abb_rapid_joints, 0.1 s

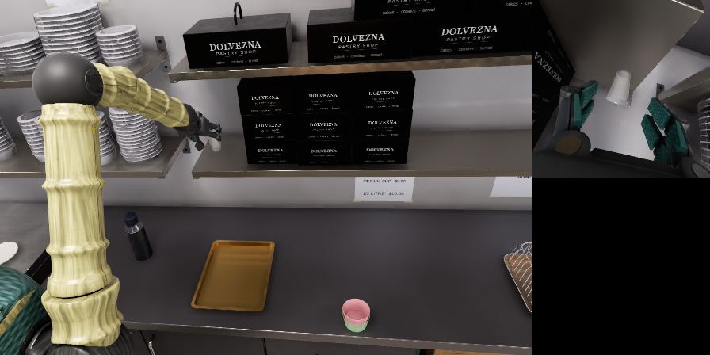R joints 155 -2 -3 102 47 -5 -45, 907 -233 484, 76 0 -65, 0 100 0, 81. Torso joints 751. Camera -302 -681 1110, 82 17 -55, 14 -99 -9
MoveAbsJ [154.6,-2.0,-3.1,101.6,46.6,-4.9,-45.5], vmax, fine, tool0;
g_MoveTo 81.2;
Set_torso [750.7];

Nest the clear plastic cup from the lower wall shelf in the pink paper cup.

MoveAbsJ [153.0,-2.6,-3.7,99.7,49.0,-5.7,-47.3], vmax, fine, tool0;
g_MoveTo 77.2;
